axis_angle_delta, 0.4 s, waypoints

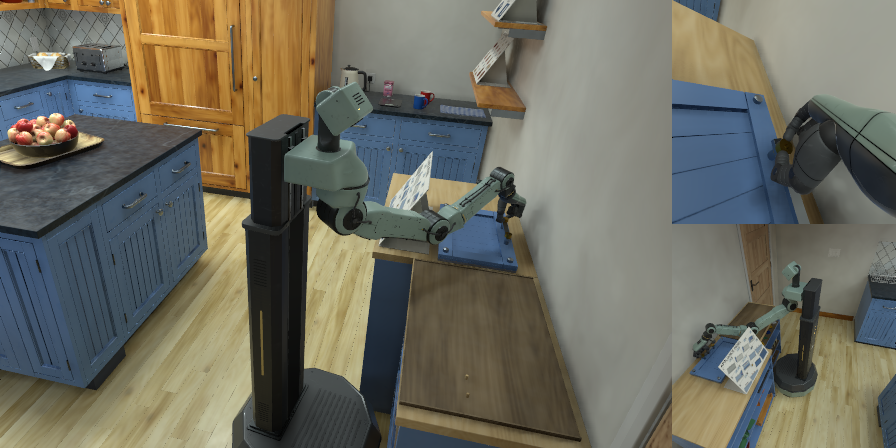R 578 667 67, 4 4 -100, 56 82 5, 10, tips 22 35 129, 24 74 130, 8 54 76, -13 52 68. Base. Camera 421 -1133 912, -26 84 -48, 94 33 6

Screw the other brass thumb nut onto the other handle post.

position: -0.1 -0.1 -0.3; rotation: -0.01 0.00 -1.00 18.1; gripper: 0.0; thumb: 0.1 1.1 -0.4; index: 0.2 -1.4 -0.8; middle: 0.0 -0.1 0.0; ring: 0.0 0.0 0.0
base: 0.0 0.0 0.0
